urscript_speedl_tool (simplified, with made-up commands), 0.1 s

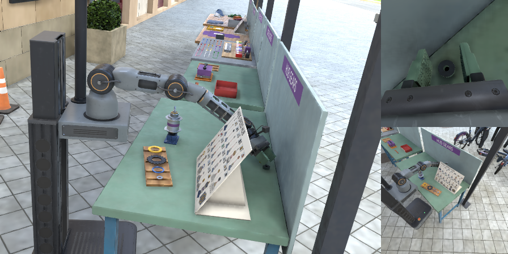R 416 715 1499, 63 51 -58, -67 -1 -74, 46. Base. Camera 1617, 4 37 93, 99 -11 0

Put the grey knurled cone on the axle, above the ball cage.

speedl(in_tool([0.000, 0.000, 0.000, 0.00, 0.00, 0.00]), a=5)
rq_move(130)
set_base([0.000, 0.000, 0.00])
